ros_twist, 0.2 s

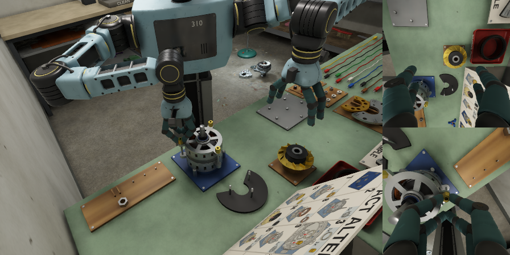R 367 -62 120, 0 0 -100, -16 -99 0, 6, tips 18 -11 129, 19 11 131, -19 5 128, -19 -5 128. L 425 242 213, 0 0 -100, 87 49 0, 108, tips 19 62 132, 19 -63 131, -19 -62 131, -19 63 131. Base. Camera 917 -51 611, -76 3 -65, 11 99 -9

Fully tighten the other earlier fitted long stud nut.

right_twist: {linear: {x: 0.000, y: -0.001, z: 0.003}, angular: {x: -0.01, y: 0.00, z: 0.10}}
right_gripper: {position: 0.007}
right_thumb: {thumb_x: -0.003, thumb_y: -0.102, thumb_z: 0.053}
right_index: {index_x: 0.000, index_y: 0.153, index_z: 0.103}
right_middle: {middle_x: 0.000, middle_y: 0.129, middle_z: 0.093}
right_ring: {ring_x: 0.000, ring_y: -0.129, ring_z: 0.093}
left_twist: {linear: {x: 0.054, y: 0.035, z: -0.182}, angular: {x: 0.00, y: 0.00, z: 0.00}}
left_gripper: {position: 0.109}
left_thumb: {thumb_x: 0.000, thumb_y: 0.000, thumb_z: 0.000}
left_index: {index_x: 0.000, index_y: 0.000, index_z: 0.000}
left_middle: {middle_x: 0.000, middle_y: 0.000, middle_z: 0.000}
left_ring: {ring_x: 0.000, ring_y: 0.000, ring_z: 0.000}
cmd_vel: {linear: {x: 0.000, y: 0.000}, angular: {z: 0.00}}
